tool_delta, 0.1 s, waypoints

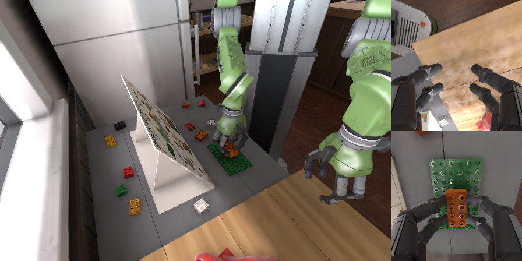R 96 509 481, 0 100 1, 89 0 45, 25, tips 18 -20 145, 18 21 145, -18 21 145, -18 -20 146. L 287 418 259, 0 100 0, 11 0 -99, 46, tips 18 31 146, 18 -31 147, -18 -31 147, -18 30 147. Base. Camera 559, -3 66 75, 100 5 0

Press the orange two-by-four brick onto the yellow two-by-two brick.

R501501505499499501485t500528486i500460478m500460478r500539477 L499500500500500500500t500500500i500499500m500500500r500499500 B500500500
